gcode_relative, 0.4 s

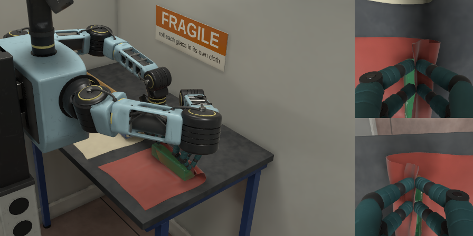R 381 -247 70, 1 0 -100, -100 0 -1, 0, tips 18 -6 131, 19 8 132, -19 6 131, -19 -8 132. L 385 -77 70, 1 0 -100, 100 0 1, 0, tips 19 10 131, 19 -6 131, -19 -4 131, -19 11 131. Base. Camera -395 -1102 896, 56 66 -50, 78 -62 5

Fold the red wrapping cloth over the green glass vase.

T1 G91 G1 X0.0 Y0.0 Z0.0 A0.0 B0.0 C0.0 S0.2
T2 G91 G1 X-0.6 Y-0.2 Z-0.4
